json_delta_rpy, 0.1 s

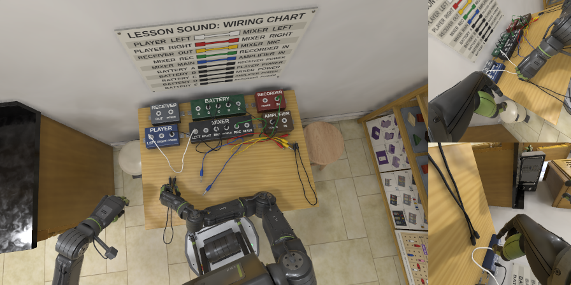R 442 80 909, 73 -22 -65, 33 94 5, 5, tips 15 32 124, 16 61 125, 7 44 74, -10 40 66, -22 39 60. L 418 239 1074, -1 1 -100, -64 77 1, 6, tips 15 -32 124, 15 -62 125, 7 -44 74, -10 -41 66, -21 -39 60. Base. Camera 339 -86 1965, 20 -8 -98, -38 -92 0

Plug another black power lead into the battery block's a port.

{"right": {"position": {"x": 0.8, "y": 6.1, "z": -6.6}, "rotation": {"roll": -0.1, "pitch": -0.8, "yaw": 0.1}, "grip": 0.06}, "left": {"grip": 0.07}}
